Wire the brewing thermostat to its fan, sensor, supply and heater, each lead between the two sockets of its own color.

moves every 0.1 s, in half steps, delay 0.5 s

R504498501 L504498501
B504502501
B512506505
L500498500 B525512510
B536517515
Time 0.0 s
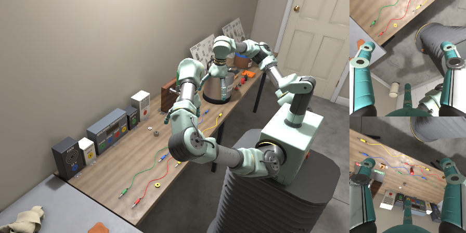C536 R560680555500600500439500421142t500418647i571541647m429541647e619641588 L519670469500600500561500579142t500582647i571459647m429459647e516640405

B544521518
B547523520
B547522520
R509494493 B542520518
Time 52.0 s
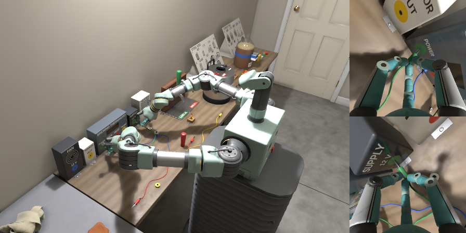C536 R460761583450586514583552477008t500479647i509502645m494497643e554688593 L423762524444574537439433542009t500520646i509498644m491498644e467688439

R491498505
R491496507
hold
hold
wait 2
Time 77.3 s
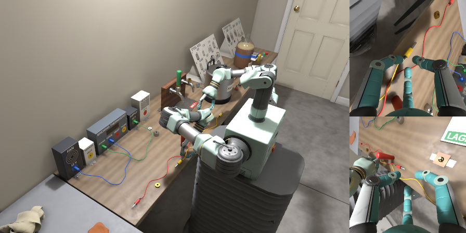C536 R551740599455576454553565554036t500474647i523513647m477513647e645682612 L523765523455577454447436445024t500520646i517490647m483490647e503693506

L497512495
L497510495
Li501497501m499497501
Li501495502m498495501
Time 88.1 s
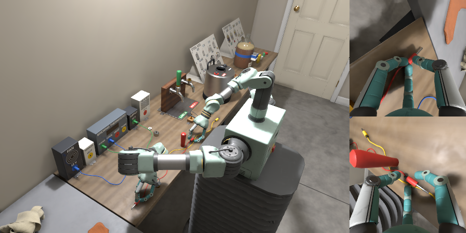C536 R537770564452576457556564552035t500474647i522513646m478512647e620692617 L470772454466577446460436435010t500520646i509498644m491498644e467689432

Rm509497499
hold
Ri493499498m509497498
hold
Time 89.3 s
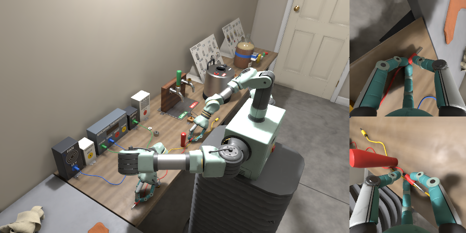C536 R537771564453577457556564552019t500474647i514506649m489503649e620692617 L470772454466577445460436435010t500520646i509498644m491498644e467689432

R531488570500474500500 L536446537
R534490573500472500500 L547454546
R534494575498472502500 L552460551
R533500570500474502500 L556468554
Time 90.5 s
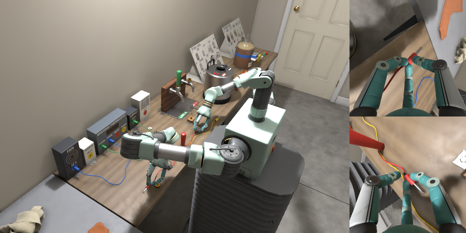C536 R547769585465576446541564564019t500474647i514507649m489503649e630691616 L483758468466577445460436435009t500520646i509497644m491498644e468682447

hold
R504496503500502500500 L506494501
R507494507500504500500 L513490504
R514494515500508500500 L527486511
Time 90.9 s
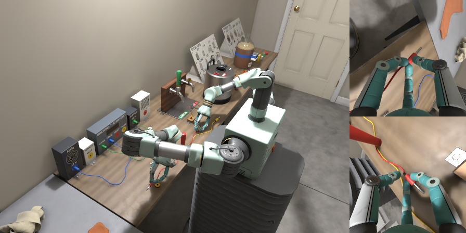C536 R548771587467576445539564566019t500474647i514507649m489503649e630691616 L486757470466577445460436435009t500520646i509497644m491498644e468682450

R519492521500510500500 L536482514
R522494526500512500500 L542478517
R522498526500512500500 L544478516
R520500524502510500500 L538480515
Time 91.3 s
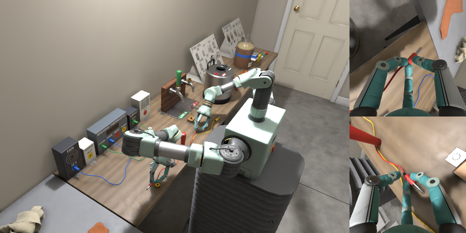C536 R548771588467577445539564566019t500474647i514507649m489503649e630691616 L486757470466577445460436435009t500520646i509497644m491498644e468682451

R515502517502508500500 L531484511
R510500510
L510494502
hold
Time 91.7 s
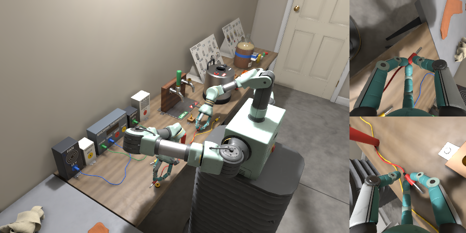C536 R550770591464576446542565564019t500474647i514507649m489503649e633691615 L490755472466577445460436435009t500520646i509497644m491498644e469682455

hold
hold
Ri497499499m504500499
R500496498i500501500m500501500
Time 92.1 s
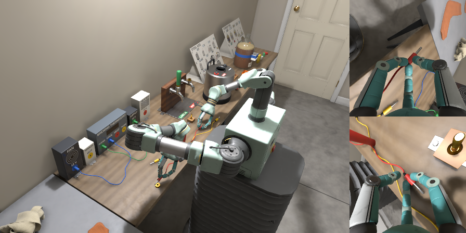C536 R553771594462577448545564562019t500474647i514507649m489503649e637691615 L495753474466577445460436435009t500520646i509497644m491498644e471682459

Rt500498500i501501500m499501500
Rt500497500i503502500m498502500
Rt500499500
Rt500502500
Rt500505500m499501500
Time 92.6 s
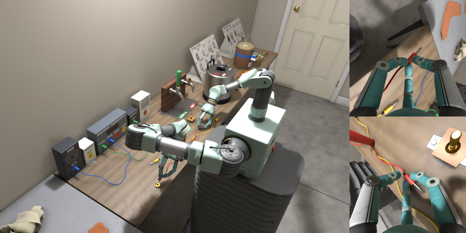C536 R553771595462577449545564562019t500474647i514507649m488502649e637691614 L496752475466577445460436435009t500520646i509497644m491498644e471682459

Rt500506500i501501500
Rt500505500
R500494498i501502500
R500490498i501501500
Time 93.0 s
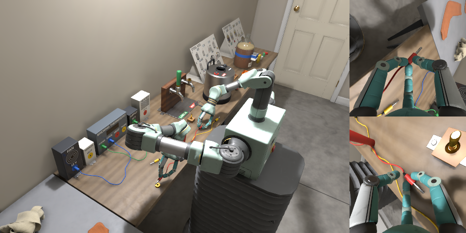C536 R553771595462577449545564562024t500472647i516508648m486504650e637691614 L496752475466577445460436435009t500520646i509497644m491498644e471682460

R500480498500502500500
R498472498500508498500i503502500m498502499
R496462497503518496500i502502499m494506498
R492460499508534491500i501501499m496505498
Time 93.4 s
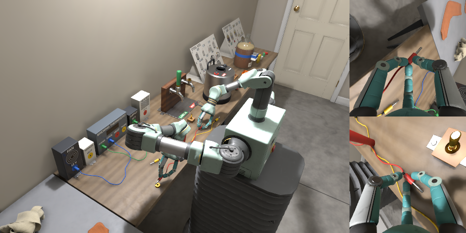C536 R553771595462577449545564562020t500479647i516508648m486504650e637691614 L496752475466577445460436435009t500520646i509497644m491498644e471682459

R488460500512550488500i499500499
R486466502513562482500m500502499
R484470501514570480500
R481472503512576480500
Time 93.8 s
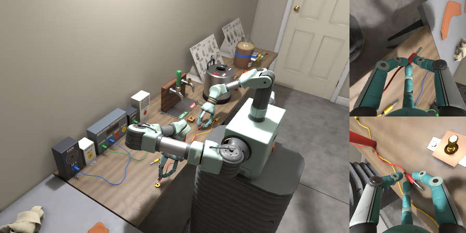C536 R553768595461577449547564561022t500479647i518510648m485505649e638690614 L496752475466577445460436435009t500520646i509497644m491498644e471682459

R479474503512582480500t500501500
R477476502510586479500
R478478500505588481500
R478478500503588482500
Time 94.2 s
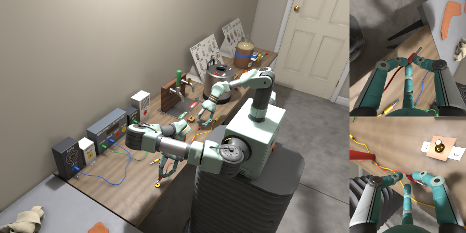C536 R552764595456582462562558553025t500479647i518510647m482510647e642688613 L496752474466577445460436435009t500520646i509497644m491498644e471682459

R482480499501590484500e431488513
R484484497500590486500e423486513
R487486494500590490500e417490510
R487490492499590494500e415490508
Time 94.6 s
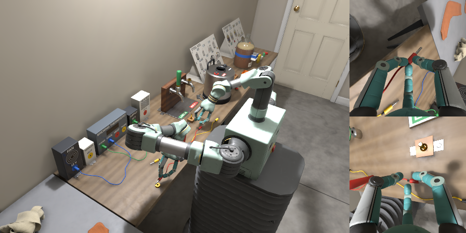C536 R549760597456589486585546525025t500480647i518510647m482510647e641686614 L496752474466577445460436435009t500520646i509497644m491498644e471682459

R490492488501590496500e415486508
R492496487500590500500e414490504
R494498485504590503500
R497502481505590505500
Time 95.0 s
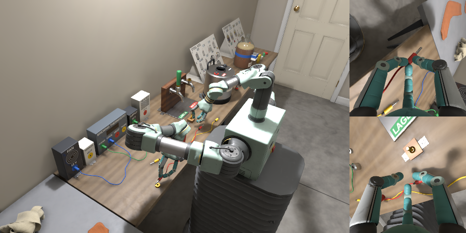C536 R546758598464593508590537478024t500480647i518510647m482510647e632685616 L496753475466577445460436435009t500520646i509497644m491498644e471682459

R499504480509588506500
R500506476513588506500
R502508474515588505500
R503512472519588505500e378510475
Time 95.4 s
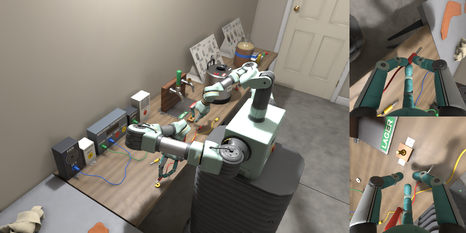C536 R544757597474594523570535438024t500480647i518510647m482510647e620683617 L496752475466577445460436435009t500520646i509497644m491498644e471682459

R503514472522586502500e368498464
R505516470524586500500e366492455
R507516471527586496500e371494450
R507514471527584494500e381500445
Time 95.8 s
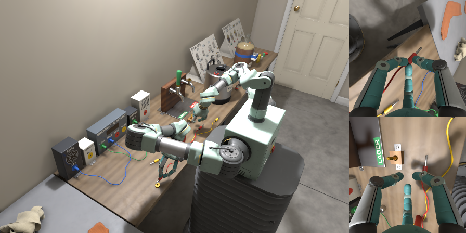C536 R544758594486592538533540415024t500480647i518510647m482510647e606684616 L496752475466577445460436435009t500520646i509497644m491498644e471682460

R507514473525576494500e403510451
R506512477521564493500e426518459
R505510483515548494500
R506506489511534496500
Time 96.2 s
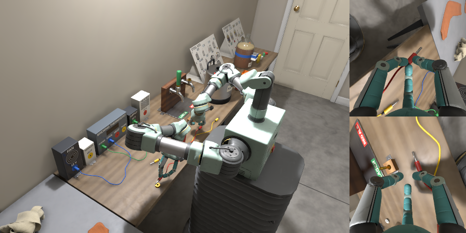C536 R545761591506587550492550414024t500480647i518510647m482510647e586684612 L496752475466577445460436435009t500520646i509497644m491498644e471682460

R503502492
hold
hold
hold
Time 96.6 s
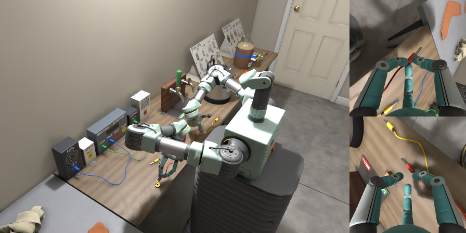C536 R547763587530579554462561431024t500480647i518510647m482510647e570684605 L496752474466577446460436435009t500520646i509497644m491498644e471682460

R504504503
R507512507500498500500
R512522514
R513528516500498498500
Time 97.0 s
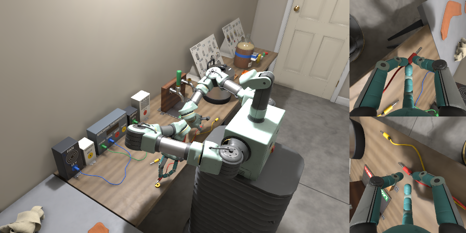C536 R547764586537577553456564438024t500480647i518510647m482510647e566687602 L496753474466577445460436435009t500520646i509497644m491498644e471682460

R513528516
R510524512500498500500
R507522507
R506518503
R504514503
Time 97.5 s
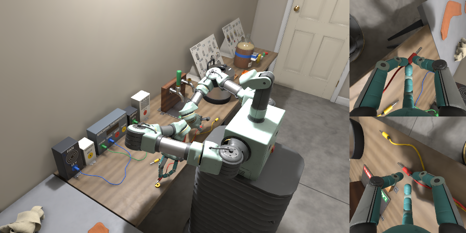C536 R548765587536577553456564437024t500480647i518510647m482510647e567688603 L496753474466577445460436435009t500520646i509497644m491498644e471682460

R504512501
Ri500502500
R504508503
Ri501505501
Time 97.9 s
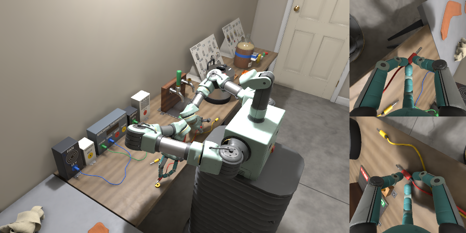C536 R549769589537576553457565437024t500480647i518510647m482510647e569691604 L496753474466577445460436435009t500520646i509497644m491498644e471682460

Rm500505502
Ri501506502m499506502
Ri501507503m499507503
Ri488497500m511497500
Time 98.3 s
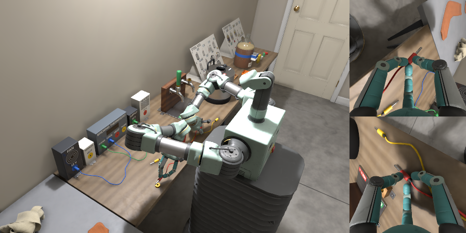C536 R549771589536576553457564437021t500480647i517507646m483507645e569692604 L496752474466577446460436435009t500520646i509497644m491498644e471682460

Ri481493492m519492492
Ri483493492
Ri490498496m510497495
R502498498500500500500i491501497m509500497
Rt500499500
hold
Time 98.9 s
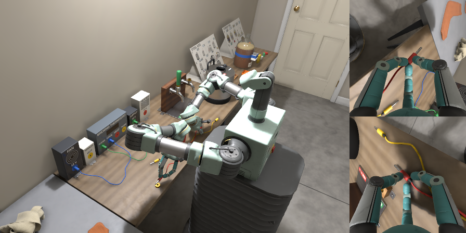C536 R549771589536576553457564437019t500480647i515506646m485506646e569692604 L496753474466577446460436435009t500520646i509497644m491498644e471682460

hold
hold
hold
R505492497 L502494498
